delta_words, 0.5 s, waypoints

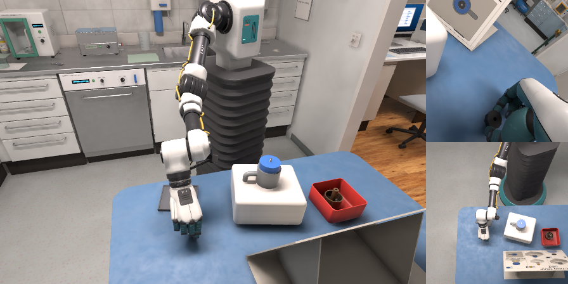R -45 605 472, 0 100 0, 33 1 -94, 13, tips 15 27 124, 16 65 124, 6 43 72, -10 40 64, -21 39 58. Base. Camera 623, 1 55 84, 100 -2 0

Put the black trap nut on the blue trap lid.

R right 24 up 66 away 14 ccw 15 close 13t501513497i501488497m500500495r500500495l501501497 B500500500
